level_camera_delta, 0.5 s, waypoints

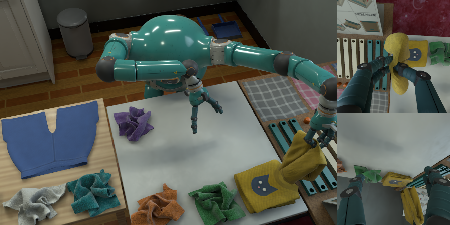R 181 1051 778, 37 85 -37, 72 0 70, 126, tips 0 -75 146, 12 74 146, -12 74 146. L 531 931 587, 8 97 -23, -96 1 -28, 0, tips 0 5 142, 12 -7 144, -12 -7 144. Base. Camera 1993, 2 79 61, 100 -2 0

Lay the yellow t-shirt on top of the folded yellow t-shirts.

R500500500t500500499i500500500m500500500 L497540500503500492500t500479487i500517492m500517492 B500500500
